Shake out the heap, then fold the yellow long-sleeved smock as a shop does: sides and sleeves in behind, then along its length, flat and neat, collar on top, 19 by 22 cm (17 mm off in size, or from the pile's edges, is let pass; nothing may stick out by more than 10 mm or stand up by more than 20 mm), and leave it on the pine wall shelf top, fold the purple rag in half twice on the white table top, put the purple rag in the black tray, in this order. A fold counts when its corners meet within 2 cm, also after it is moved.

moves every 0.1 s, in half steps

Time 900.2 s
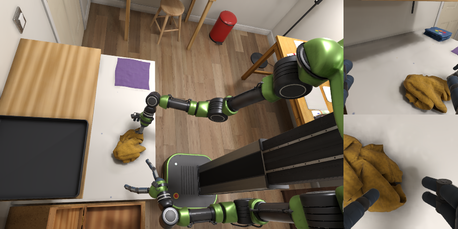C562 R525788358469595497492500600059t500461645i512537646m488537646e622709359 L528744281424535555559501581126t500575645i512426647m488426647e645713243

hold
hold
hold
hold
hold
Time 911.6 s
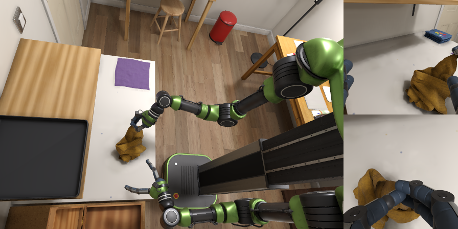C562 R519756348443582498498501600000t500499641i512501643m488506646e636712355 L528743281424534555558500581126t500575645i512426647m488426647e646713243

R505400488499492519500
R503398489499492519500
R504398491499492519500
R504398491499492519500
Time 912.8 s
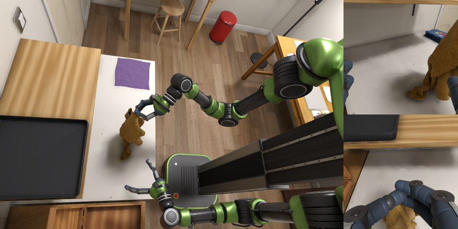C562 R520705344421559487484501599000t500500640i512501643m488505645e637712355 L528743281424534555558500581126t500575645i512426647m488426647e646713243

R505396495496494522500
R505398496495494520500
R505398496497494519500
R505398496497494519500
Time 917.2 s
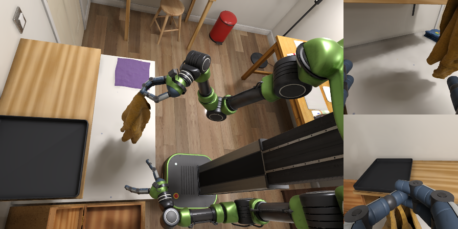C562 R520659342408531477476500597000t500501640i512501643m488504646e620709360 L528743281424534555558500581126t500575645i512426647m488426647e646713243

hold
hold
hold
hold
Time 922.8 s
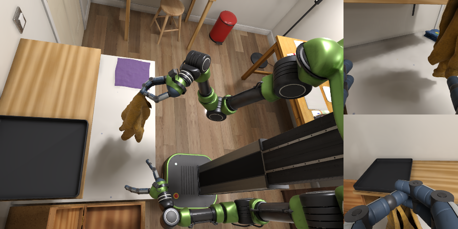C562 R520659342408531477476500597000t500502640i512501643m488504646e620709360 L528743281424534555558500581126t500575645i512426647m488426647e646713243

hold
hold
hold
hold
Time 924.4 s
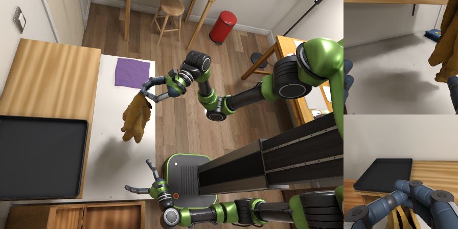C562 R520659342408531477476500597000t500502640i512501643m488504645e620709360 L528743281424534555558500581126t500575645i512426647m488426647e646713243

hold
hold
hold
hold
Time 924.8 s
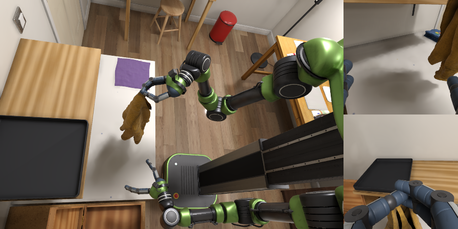C562 R520659342408531477476500597000t500502640i512501643m488504645e620709360 L528743281424534555558500581126t500575645i512426647m488426647e646713243

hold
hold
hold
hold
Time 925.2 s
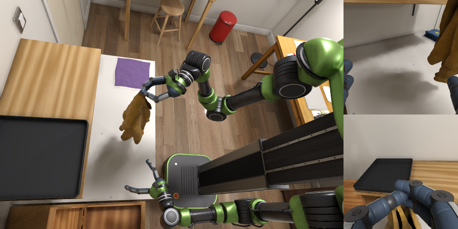C562 R520659342408531477476500597000t500502640i512501643m488504645e620709360 L528743281424534555558500581126t500575645i512426647m488426647e646713243

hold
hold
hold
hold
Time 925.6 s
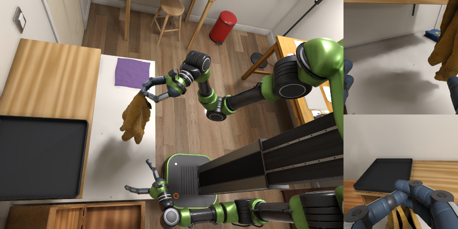C562 R520659342408531477476500597000t500502640i512501643m488504645e620709360 L528743281424534555558500581126t500575645i512426647m488426647e646713243

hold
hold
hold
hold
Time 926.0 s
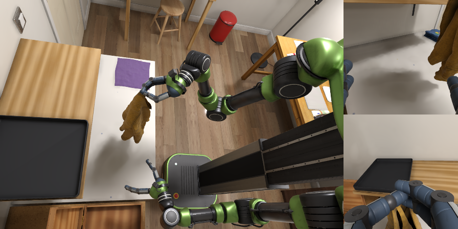C562 R520659342408531477476500597000t500502640i512501643m488504645e620709360 L528743281424534555558500581126t500575645i512426647m488426647e646713243

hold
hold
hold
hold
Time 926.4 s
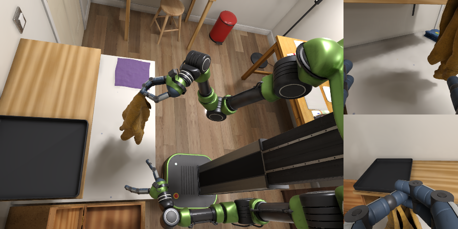C562 R520659342408531477476500597000t500502640i512501643m488504645e620709360 L528743281424534555558500581126t500575645i512426647m488426647e646713243

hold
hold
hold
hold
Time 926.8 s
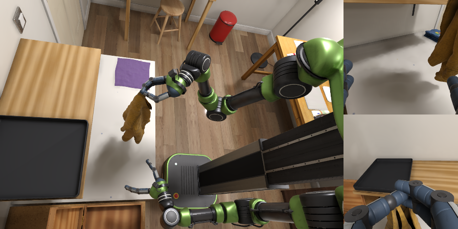C562 R520659342408531477476500597000t500502640i512501643m488504645e620709360 L528743281424534555558500581126t500575645i512426647m488426647e646713243

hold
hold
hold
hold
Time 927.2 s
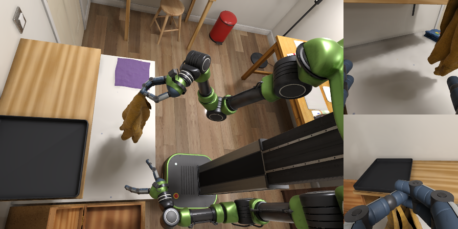C562 R520659342408531477476500597000t500502640i512501643m488504645e620709360 L528743281424534555558500581126t500575645i512426647m488426647e646713243

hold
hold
L507494504501500502500t500497500i500503500m500503500
L515486508504498505500t500489500i500511500m500511500
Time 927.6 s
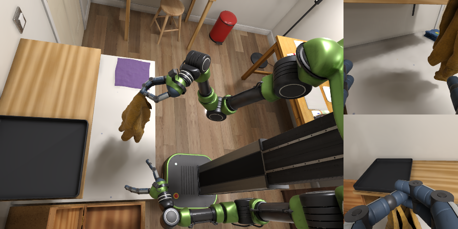C562 R520659342408531477476500597000t500502640i512501643m488504645e620709360 L528743281424534555558500581126t500574646i512427647m488427647e646713243

L530474517505496509500t500488500i500512500m500512500
L540460526508496512500t500489500i500511500m500511500
L552446538511494518500t500489500i500511500m500511500
L556438545514494521500t500489500i500511500m500511500
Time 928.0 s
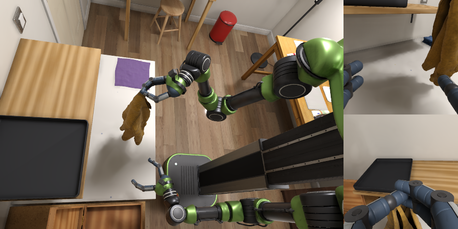C562 R520659342408531477476500597000t500502640i512501643m488504645e620709360 L533737285420527554556500583102t500560646i512441647m488441647e654713243

L557432549514494521500t500489500i500511500m500511500
L553430550515494523500t500489500i500511500m500511500
L547428551515492523500t500489500i500511500m500511500
L542430553515492523500t500489500i500511500m500511500
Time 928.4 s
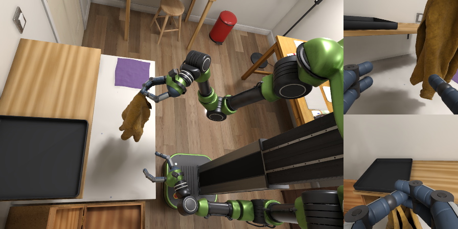C562 R520659342408531477476500597000t500502640i512501643m488504645e620709360 L542726294416513552553501585074t500546646i512455647m488455647e665711241

L536428554514492521500t500489500i500512500m500512500
L531426558512492520500t500489500i500512500m500512500
L525424560509492518500t500496499i500503499m500503499
L523424562509492518500t500485497i500511498m500511498
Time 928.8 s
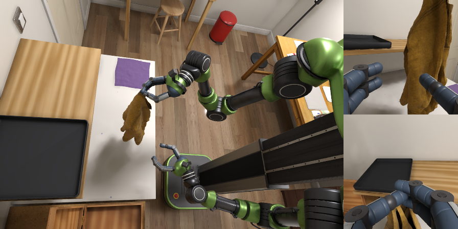C562 R520659342408531477476500597000t500502640i512501643m488504645e620709360 L547714303412500548548501588050t500534646i512467647m488467647e670710236

L522422564509490518500t500496499i500503499m500503499
L520422565509490516500t500487497i500510498m500510498
L516422566509490516500t500504501i500499501m500499501
L514422567509490516500i500498501m500498501
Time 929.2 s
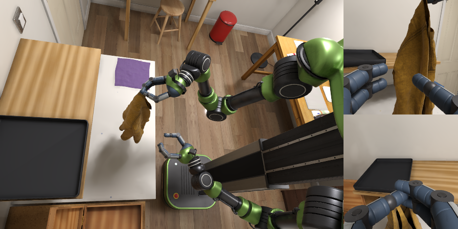C562 R520659342408531477476500597000t500502640i512501643m488504645e620709360 L549701314410489543543501590033t500524644i512474645m488474645e667710231

L512424567509492516500
L507426564508492514500
L495432557505494511500
L483442550
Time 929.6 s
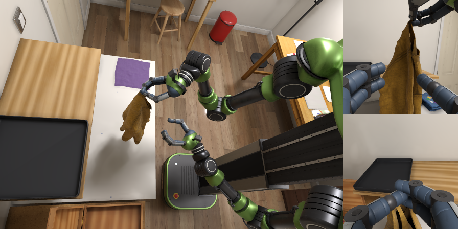C562 R520659342408531477476500597000t500502640i512501643m488504645e620709360 L550689324409480538538500592043t500531645i512471646m488471646e659712232

L479456537
L482470526
L491482513
L497492505
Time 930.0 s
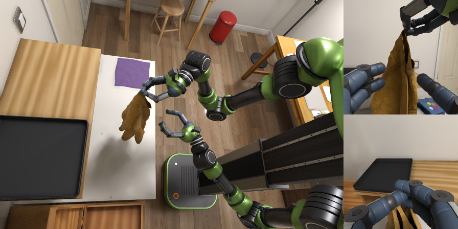C562 R520659343408531477476500597000t500502640i512501643m488504645e620709360 L547683330409479537538500593043t500531645i512471646m488471646e654713236

hold
hold
hold
hold
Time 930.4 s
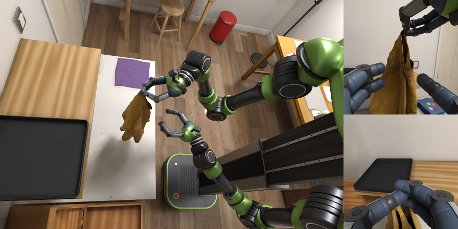C562 R520659342408531477476500597000t500502640i512501643m488504645e620709360 L546682330410479537538500593043t500531645i512471646m488471646e653713237

hold
hold
hold
hold
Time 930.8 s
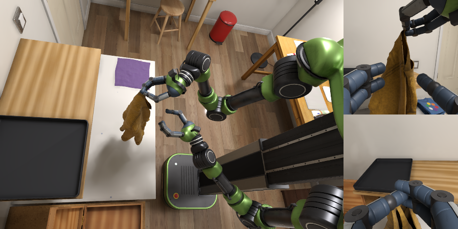C562 R520659343408531477476500597000t500502640i512501643m488504645e620709360 L546682330410479537538500593043t500531645i512471646m488471646e653713237

hold
hold
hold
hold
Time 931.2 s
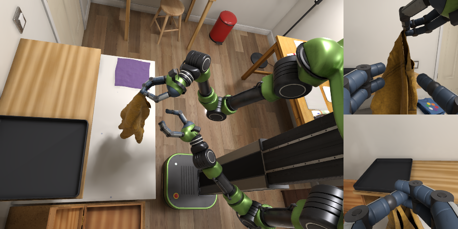C562 R520659343408531477476500597000t500502640i512501643m488504645e620709360 L546682330410479537538500593043t500531645i512471646m488471646e653713237

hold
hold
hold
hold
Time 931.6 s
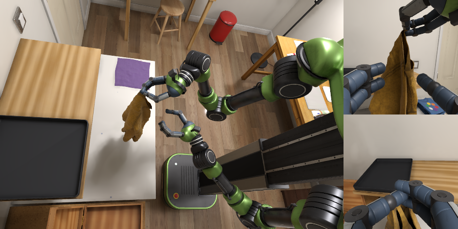C562 R520659343408531477476500597000t500502640i512501643m488504645e620709360 L546682330410479537538500593043t500531645i512471646m488471646e653713237

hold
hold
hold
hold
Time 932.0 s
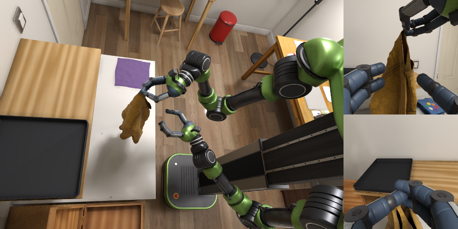C562 R520659342408531477476500597000t500502640i512501643m488504645e620709360 L546683330410479537538500593043t500531645i512471646m488471646e653713237

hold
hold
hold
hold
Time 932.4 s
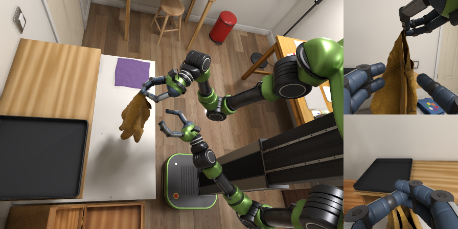C562 R520659343408531477476500597000t500502640i512501643m488504645e620709360 L546682330410479537538500593043t500531645i512471646m488471646e653713237

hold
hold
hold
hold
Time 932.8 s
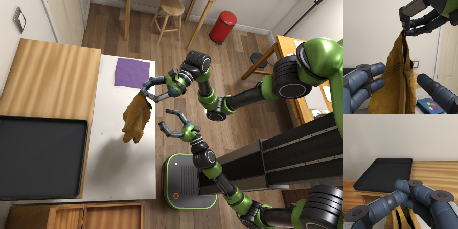C562 R520659343408531477476500597000t500502640i512501643m488504645e620709360 L546683330410479537538500593043t500531645i512471646m488471646e653713237

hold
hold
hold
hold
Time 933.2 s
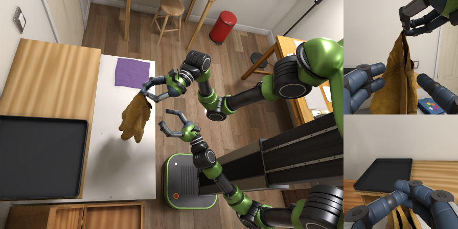C562 R520659343408531477476500597000t500502640i512501643m488504645e620709360 L546682330410479537538500593043t500531645i512471646m488471646e653713237

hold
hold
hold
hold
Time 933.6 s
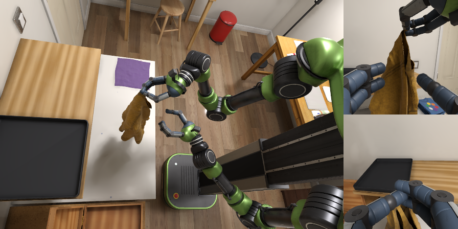C562 R520659343408531477476500597000t500502640i512501643m488504645e620709360 L546682330410479537538500593043t500531645i512471646m488471646e653713237

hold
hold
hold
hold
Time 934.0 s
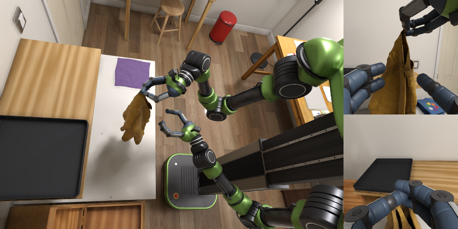C562 R520659343408531477476500597000t500502640i512501643m488504645e620709360 L546682330410479537538500593043t500531645i512471646m488471646e653713237

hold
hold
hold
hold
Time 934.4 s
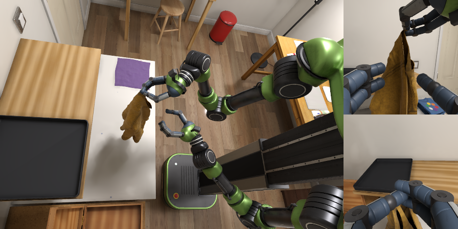C562 R520659343408531477476500597000t500502640i512501643m488504645e620709360 L546682330410479537538500593043t500531645i512471646m488471646e653713237

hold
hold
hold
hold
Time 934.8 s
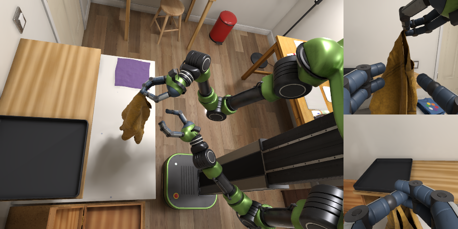C562 R520659343408531477476500597000t500502640i512501643m488504645e620709360 L546682330410479537538500593043t500531645i512471646m488471646e653713237

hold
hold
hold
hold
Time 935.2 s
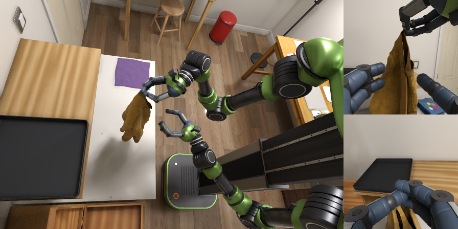C562 R520659343408531477476500597000t500502640i512501643m488504645e620709360 L546682330410479537538500593043t500531645i512471646m488471646e653713237

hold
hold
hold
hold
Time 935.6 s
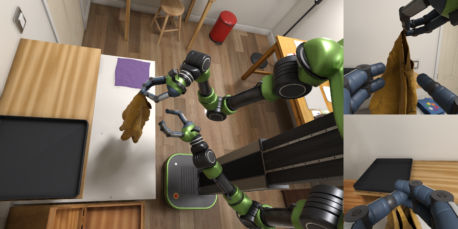C562 R520659343408531477476500597000t500502640i512501643m488504645e620709360 L546682330410479537538500593043t500531645i512471646m488471646e653713237

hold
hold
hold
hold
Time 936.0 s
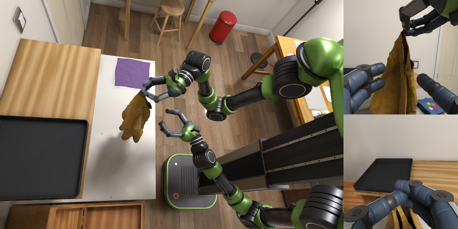C562 R520659343408531477476500597000t500502640i512501643m488504645e620709360 L546682330410479537538500593043t500531645i512471646m488471646e653713237

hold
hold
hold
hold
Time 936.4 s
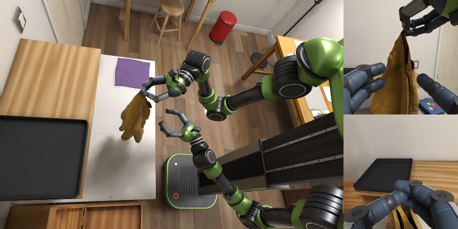C562 R520659343408531477476500597000t500502640i512501643m488504645e620709360 L546682330410479537538500593043t500531645i512471646m488471646e653713237

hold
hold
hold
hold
